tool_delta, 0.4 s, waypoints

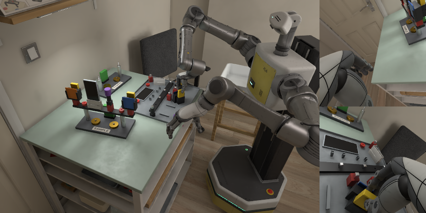R 132 770 1171, -1 100 1, -46 -1 89, 9, tips 16 37 134, 26 62 136, 7 63 135, -11 47 60. L 102 639 674, 0 100 0, 99 0 12, 104, tips 9 10 133, 25 -112 135, 6 -113 135, -11 -113 131. Base. Camera 872, 0 61 79, 100 0 0

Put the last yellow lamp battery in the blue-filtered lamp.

R500499505500499501491t502521493i498489496m499489495r500500500 L500500500500500500500 B500500500
